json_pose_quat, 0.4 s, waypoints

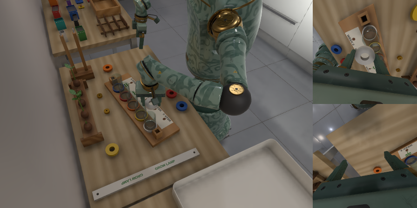R 402 -143 141, 14 2 -99, -8 100 1, 110. L 382 335 146, -2 -12 -99, 99 -12 -1, 54. Base. Camera 422 918 821, -7 -65 -76, -99 12 -1
{"right": {"position": [0.402, -0.143, 0.141], "rotation": [0.068, -0.041, 0.997, 0.007], "gripper": 0.110}, "left": {"position": [0.382, 0.335, 0.146], "rotation": [0.040, 0.748, 0.660, -0.049], "gripper": 0.054}, "base": [0.000, 0.000, 0.000]}

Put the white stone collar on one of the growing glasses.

{"right": {"position": [0.402, -0.143, 0.140], "rotation": [0.072, -0.041, 0.997, 0.004]}, "left": {"position": [0.394, 0.371, 0.136], "rotation": [0.044, 0.775, 0.628, -0.056], "gripper": 0.044}, "base": [0.000, 0.000, -0.001]}
